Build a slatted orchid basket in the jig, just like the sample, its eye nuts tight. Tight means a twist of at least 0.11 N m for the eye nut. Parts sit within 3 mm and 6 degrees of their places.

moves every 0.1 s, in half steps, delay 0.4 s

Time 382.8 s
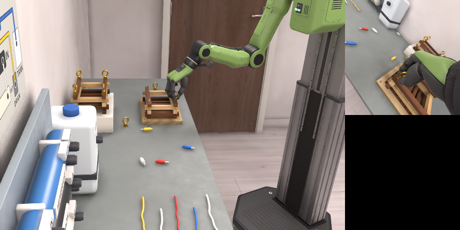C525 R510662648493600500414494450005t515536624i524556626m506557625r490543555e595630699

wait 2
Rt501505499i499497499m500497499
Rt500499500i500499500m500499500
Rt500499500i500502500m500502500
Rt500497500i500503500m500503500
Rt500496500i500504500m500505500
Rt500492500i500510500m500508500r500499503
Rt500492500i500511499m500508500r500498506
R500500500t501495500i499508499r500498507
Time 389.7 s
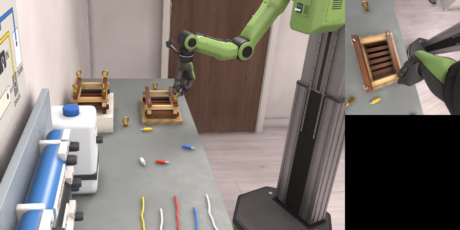C525 R510657650458580457556560557005t514536626i522554626m504557627r490540566e579619688

R502500500500492502500t499501500i500499500m500497499
R506492504498486506500t500500499i500501500m500501500
R506486508498478508500t500500499i500503500m500504501
R502488510500460506500t500498500i499504500m500506501
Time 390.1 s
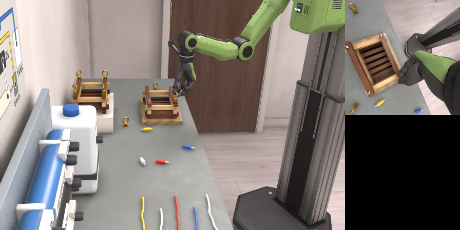C525 R510657650454580461562560551005t514536626i522554626m504557627r490540566e579619687

R494494508504438504500t500496500i499505500m499506500
R486498504508416502500t501491500i500511500m501510499
R480498503510402498500t501494499i502509500m502506499
R478498499510396496500t501497499m502503499
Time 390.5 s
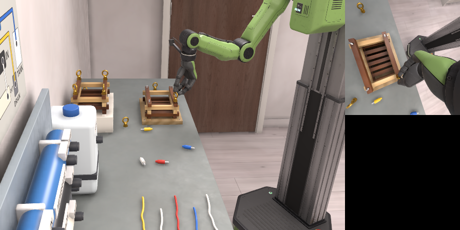C525 R511655651457578455552562558008t513534625i522555626m504559627r490540566e581620689

R478496495508394494500t501500499m502499499
R482498492506392494500
R484498490504392494500t500501500
R486500486502392494500i501500500
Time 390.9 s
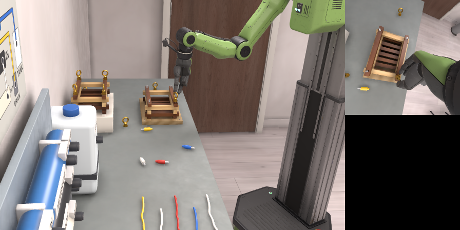C525 R510655651490581442507558581025t514526625i522566626m505567626r490540566e578619691

R488500484500392496500
R492500482500390496500
R495500480498388496500
R501500480498388496500
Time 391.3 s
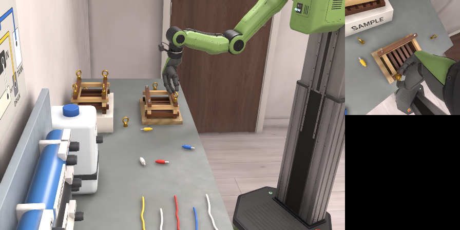C525 R508655650536583457449556565025t515527624i523566626m506567626r490540566e570612689

R505500480496386498500
R510498482496386500500
R514498484496384500500
R518500488498384500500
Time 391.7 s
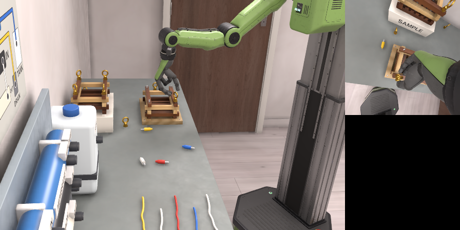C525 R507655647559581497420559509024t515527624i524566626m506566625r490540566e564603684

R518500490498384498500
R520500493498386498500
R520500497498386498500
R522500503496386498500
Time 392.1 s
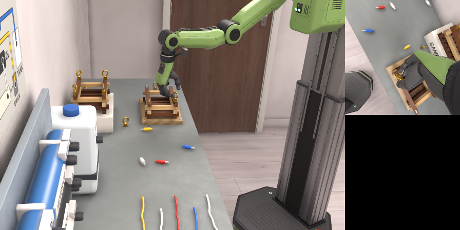C525 R509655646543581541441559445024t515527624i524566626m506566625r490540566e563599679

R520498507496388500500
R518500512496388502500
R514500514496390502500
R510500518498392502500
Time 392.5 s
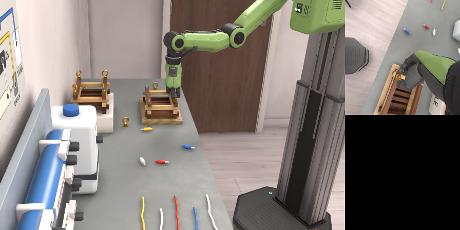C525 R511655645500582558502558418024t515527624i524566626m506566625r490540566e567602676

R507500520498392504500
R503502522498394506500
R501504520500396508500
R494506516500412506500
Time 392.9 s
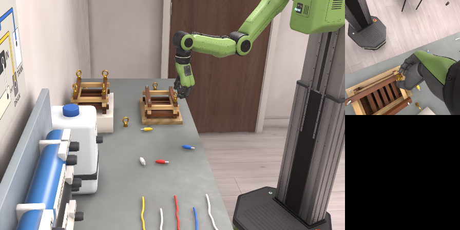C525 R513654647457583537561556444024t515527624i524566626m506566625r490540566e574610678

R490510512502428504500
R486512506504450502500
R486514502502470500500
R490508500502486500500
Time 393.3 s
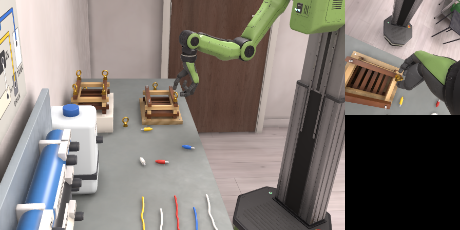C525 R513655649441580495580559500024t515527624i524566626m506566625r490540566e580617683

R496502500
hold
hold
Rt501512500i498493500m497492501
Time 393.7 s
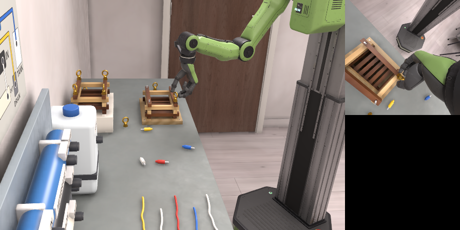C525 R511657649444580478576560526024t515527624i524566626m506566625r490540566e580618685

hold
Ri498493500m499491500
Rt501509498i499493499m500489497
Rt501513497m501488496
Rt500516495i499495499
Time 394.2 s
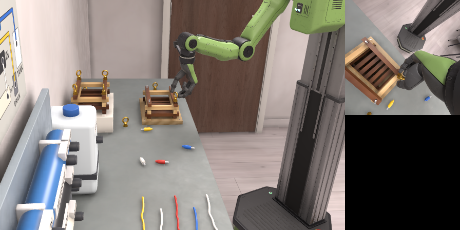C525 R511657649444580477575560527020t515530625i523565626m505565626r490540566e580618685

Rt500519493i499492498
Ri499490497
Rt498520492i499489496
hold
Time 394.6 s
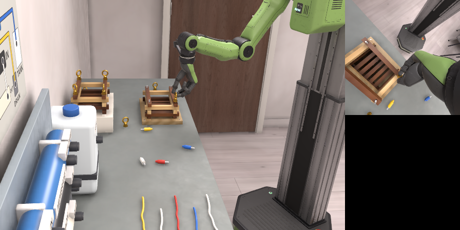C525 R511657650445580477575560527006t516536625i522558626m504556626r490540566e580618685

hold
R500502496500518500500
R502502494498542498500
R502502490498570498500
R500502488500592496500
R498502486500604496500
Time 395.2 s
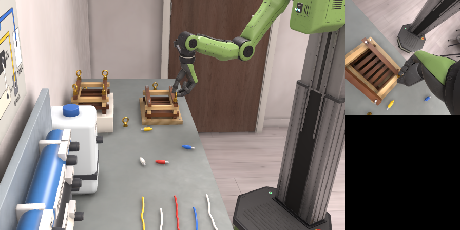C525 R511657650445580478576560527004t516537625i520557626m504555626r490540566e579618685

R496502486502606496500
R494502488502606496500
R492504490502608498500
R490504492504608498500
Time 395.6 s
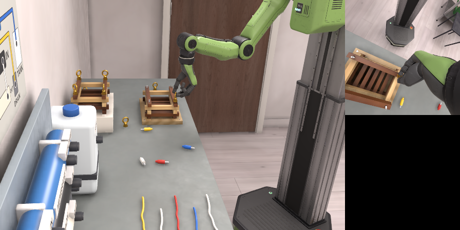C525 R511657649442581504581558489004t516537625i520557626m504555626r490540566e578616682

R488504494504610498500
R486504496504610500500
R484504498504612500500
R484502502504612502500
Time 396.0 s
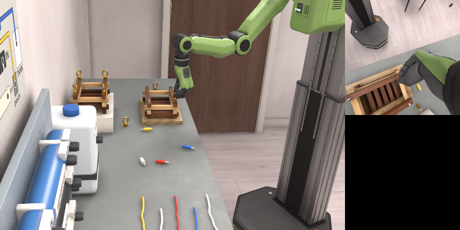C525 R512657648464582544551557436004t516537625i520557626m504554626r490540566e573609678

R484502504502612504500t500503499
R484502508502612504500t501504499
R484502512504614502500t503506498i500493497m500494497
R484500516504614502500t505510498i500497499
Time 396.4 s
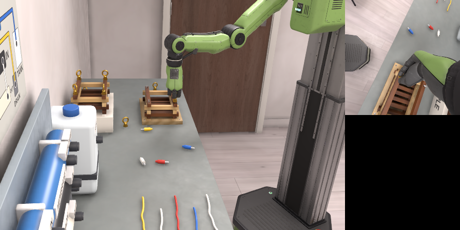C525 R511657647509581558491559420002t513538625i520556626m505554625r490540566e566602677

R488500518504612502500t506514496i500498499
R493500520502612504500t507518495
R497502522502612504500
R501502524502610504500
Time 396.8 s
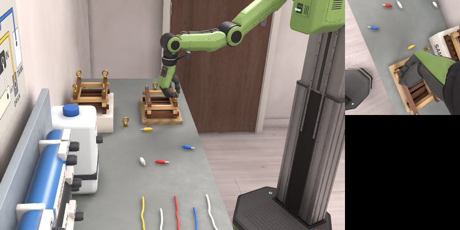C525 R511658646548580535434560454002t511536625i520552624m505553625r490540566e564600679

R505502524502610504500t503503499
R507502522500608502500t504504499
R511502520500608502500t504506498
R512500516498608502500t504510496
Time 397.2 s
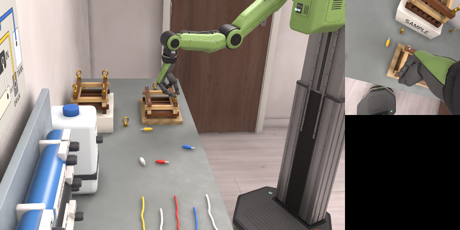C525 R509657646557581490421558517001t513538625i521554625m505554626r490540566e566605684

R516500514498606502500t504513495i500498499
R516500510496606500500t504516494m500496498
R516502506496606500500
R516502502496604500500
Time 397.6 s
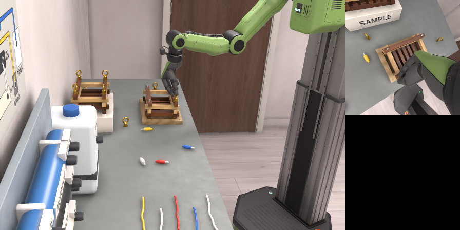C525 R508658648531582452455557569002t515536625i521553624m505553625r490540566e571613688

R514500498496600498500t495494503
R512498496496584498500t495494503
R508498494498564498500t497496502
R506498494498534500500t497499500
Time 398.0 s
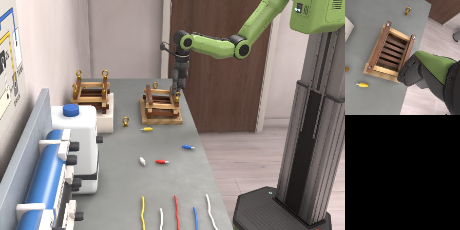C525 R509658649486581443515559579000t520542623i521554624m505552625r490540566e577618689

R502498494498512500500t497501499
Rt497502498
R502498494t497504497
R504498494500498500500t498503498m500498499
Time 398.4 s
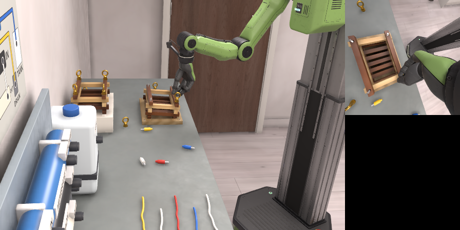C525 R510658650456580459559560554000t517538625i521551624m505551625r490540566e579619687

R504496496500494500500t499501500m500499500
R506492498500490500500t500499501i500501500m500501500
R508486502498486504500t500497501i500503500m500502500
R510484506498480508500t500496500i500504500m500503499
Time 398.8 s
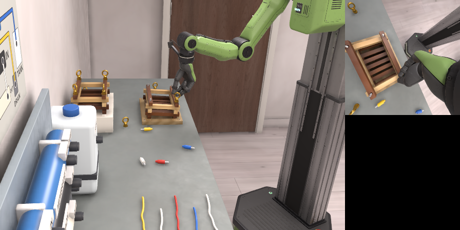C525 R510658650454580461562560551000t516538624i521551624m505551624r490540566e579619687

R504486508500458508500t500495500i500505500m499502498
R496488506504434504500t499491500i501511501m500509498
R488492502508414502500i502509502m501511499
R480496501510400498500i502507502m502508501
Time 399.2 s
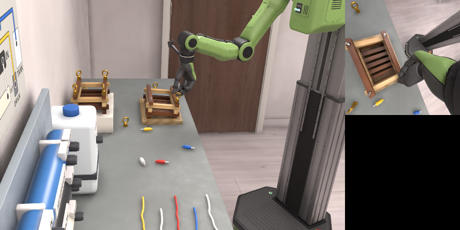C525 R511657650455579459558561554002t516537625i521552623m505555626r490540566e580620688

R478500499510396496500t500499500m501502501
R478498497508394494500i501502500
R482498494506394494500
R484498490504392494500
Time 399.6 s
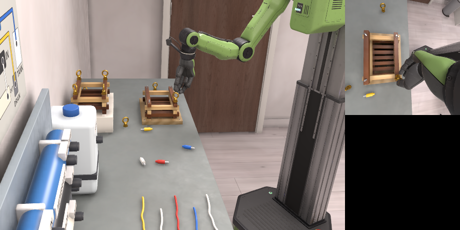C525 R511655651474579445528561574021t515528625i522563625m505565624r490540566e580620690

R486500486502392496500
R488500484500392496500
R492500482500390496500
R495500480498388496500
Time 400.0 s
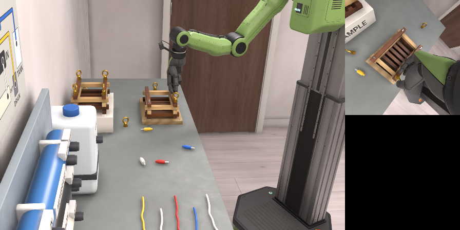C525 R509655650521583448469556577024t515527625i523566625m506567625r490540566e572614690

R501500480498388496500
R505498480496386498500
R510498482496386500500
R514500484496386500500
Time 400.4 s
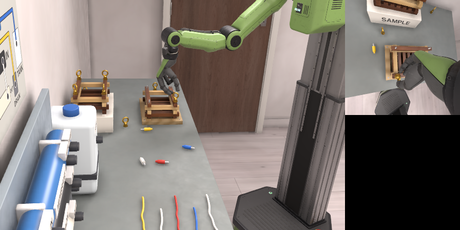C525 R507655648554582480425558533024t515527625i523566625m506567625r490540566e565606685

R516500486498384498500
R518498490498384498500
R520498493496384498500
R522500499496386498500
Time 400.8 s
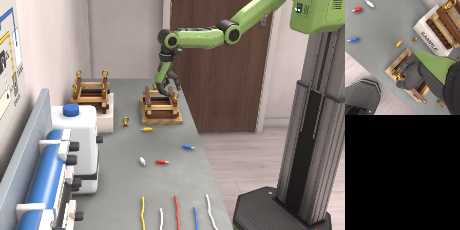C525 R508655646553581526427559467024t515527625i523566625m506567625r490540566e562599680

R520500501496388498500
R518500508496388500500
R516500512496388502500
R516500516496390502500
